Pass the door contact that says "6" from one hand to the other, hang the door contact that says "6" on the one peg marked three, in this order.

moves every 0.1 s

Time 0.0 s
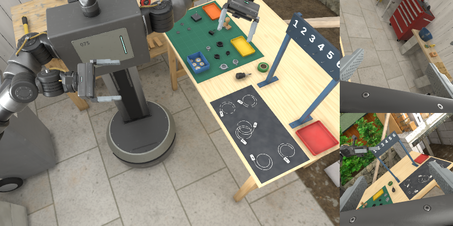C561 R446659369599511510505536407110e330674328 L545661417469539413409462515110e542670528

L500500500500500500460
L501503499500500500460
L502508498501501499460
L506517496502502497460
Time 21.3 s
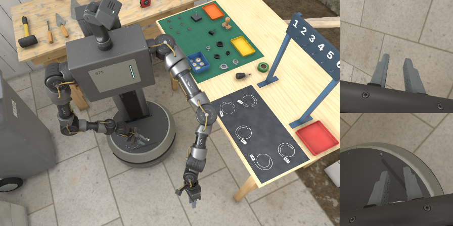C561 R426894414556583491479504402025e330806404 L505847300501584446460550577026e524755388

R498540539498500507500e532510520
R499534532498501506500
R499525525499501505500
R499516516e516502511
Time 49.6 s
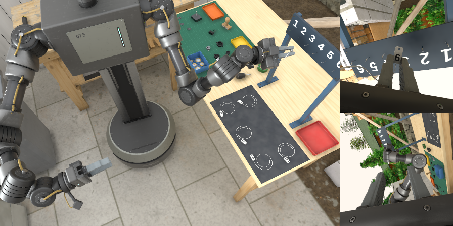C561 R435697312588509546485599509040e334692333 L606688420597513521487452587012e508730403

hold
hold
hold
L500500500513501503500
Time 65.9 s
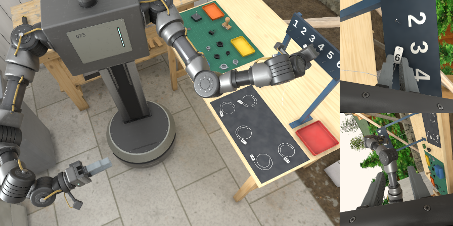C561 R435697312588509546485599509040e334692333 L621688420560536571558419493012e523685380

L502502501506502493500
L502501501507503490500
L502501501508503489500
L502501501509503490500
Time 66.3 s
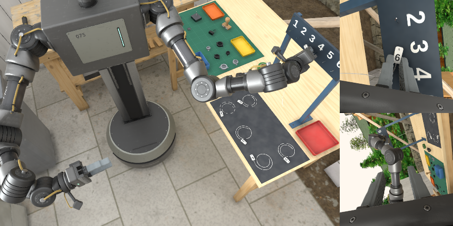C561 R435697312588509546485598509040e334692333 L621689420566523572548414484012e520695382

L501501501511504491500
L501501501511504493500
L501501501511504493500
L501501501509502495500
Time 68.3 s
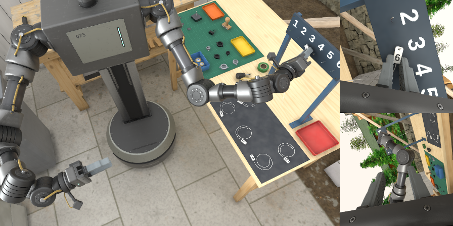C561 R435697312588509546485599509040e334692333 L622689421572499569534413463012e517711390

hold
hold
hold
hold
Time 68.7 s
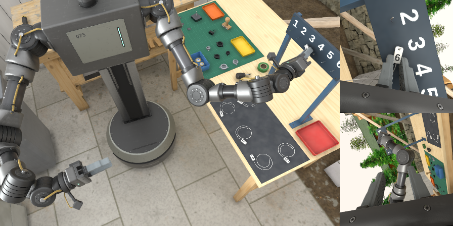C561 R435697312588509546485599509040e334692333 L622689421572499569534413463012e517711390

L500500500500500500513
hold
hold
hold
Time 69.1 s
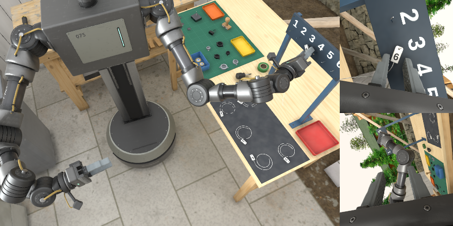C561 R435697312588509546485598509040e334692333 L622689421572499569534413463025e517711390

hold
L497500498
L493500495
L488500489
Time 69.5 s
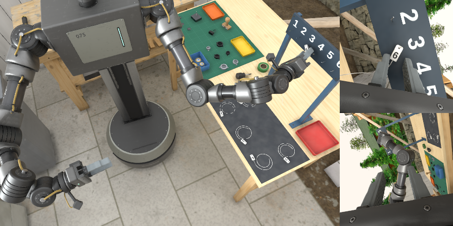C561 R435697312588509546485598509040e334692333 L621690419572499569534413463025e516711389

L483500484
L477499479
L471499474
L473499476
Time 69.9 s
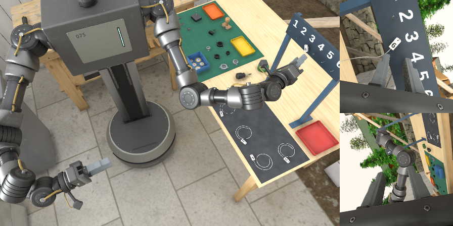C561 R435697312588509546485598509040e334692333 L612689410572499569534413463025e509711386

L480500483
L489500491
hold
hold
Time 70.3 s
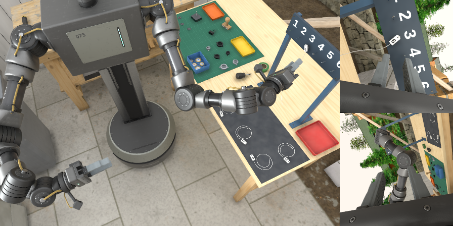C561 R435697312588509546485599509040e334692333 L608690407572499569534413463025e504710383

hold
L500499500
hold
hold
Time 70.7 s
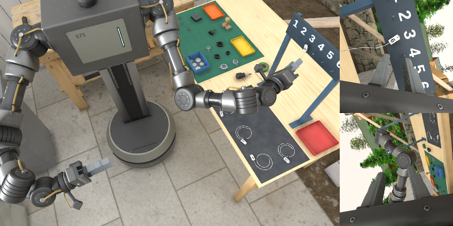C561 R435697312588509546485599509040e334692333 L608689407572499569534413463025e504710383

hold
hold
hold
L500499500
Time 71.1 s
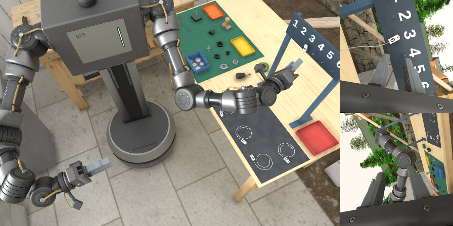C561 R435697312588509546485599509040e334692333 L608689407572499569534413463025e504710383

hold
hold
L500500500
hold
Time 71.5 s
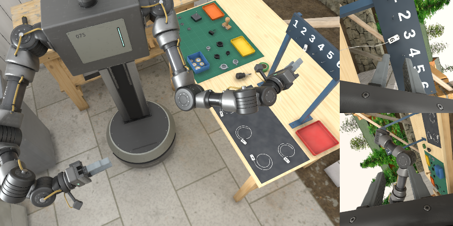C561 R435697312588509546485598509040e334692333 L608689407572499569534413463025e504710383

hold
hold
hold
hold
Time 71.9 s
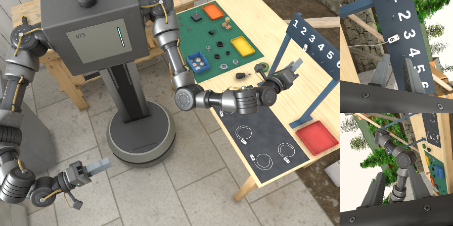C561 R435697312588509546485599509040e334692333 L608689407572499569534413463025e504710383

hold
hold
hold
hold
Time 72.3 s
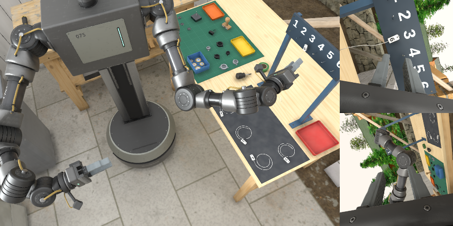C561 R435697312588509546485599509040e334692333 L608689407572499569534413463025e504710383

hold
hold
hold
hold
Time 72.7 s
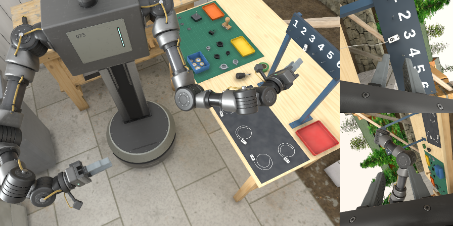C561 R435697312588509546485599509040e334692333 L608689407572499569534413463025e504710383

hold
hold
hold
hold
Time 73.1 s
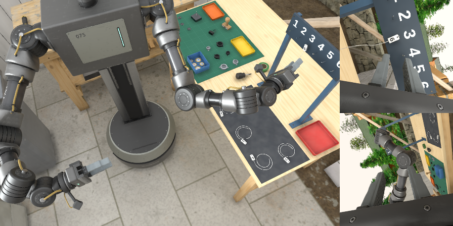C561 R435697312588509546485599509040e334692333 L608689407572499569534413463025e504710383

hold
hold
hold
hold
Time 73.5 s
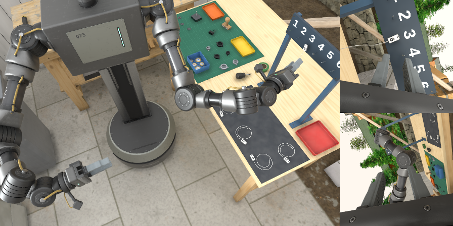C561 R435697312588509546485599509040e334692333 L608689407572499569534413463025e504710383

done
